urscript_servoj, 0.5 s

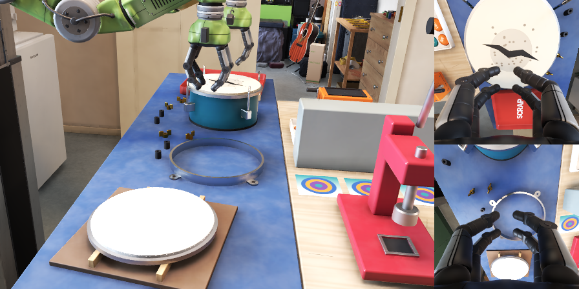R joints -7 6 45 67 107 163 123, 539 -142 174, 0 0 -100, 99 -16 0, 21, tips 19 -19 147, 18 19 147, -18 19 147, -18 -19 146. L joints -7 25 23 70 109 161 106, 586 133 174, 0 0 -100, -99 17 0, 22, tips 19 19 146, 18 -19 146, -18 -19 146, -18 19 146. Torso joints 833. Base. Camera 625 -1158 459, -5 92 -40, 100 8 4
servoj([-0.1193, 0.1013, 0.7934, 1.1686, 1.8627, 2.8440, 2.1474]) # right
rq_move(212) # right
set_thumb([0.019, -0.019, 0.147]) # right
set_index([0.018, 0.019, 0.147]) # right
set_middle([-0.018, 0.019, 0.147]) # right
set_ring([-0.018, -0.019, 0.146]) # right
servoj([-0.1273, 0.4316, 0.3942, 1.2238, 1.8964, 2.8097, 1.8515]) # left
rq_move(211) # left
set_thumb([0.019, 0.019, 0.146]) # left
set_index([0.018, -0.019, 0.146]) # left
set_middle([-0.018, -0.019, 0.146]) # left
set_ring([-0.018, 0.019, 0.146]) # left
set_torso([0.833])
set_base([0.000, 0.000, 0.0000])

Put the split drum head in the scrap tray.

servoj([-0.1111, 0.0997, 0.7926, 1.1710, 1.8680, 2.8421, 2.1424]) # right
set_middle([-0.018, 0.020, 0.147]) # right
set_ring([-0.018, -0.020, 0.146]) # right
servoj([-0.1346, 0.4334, 0.3942, 1.2219, 1.8919, 2.8109, 1.8563]) # left
set_index([0.018, -0.019, 0.147]) # left
set_base([0.003, 0.088, 0.0040])
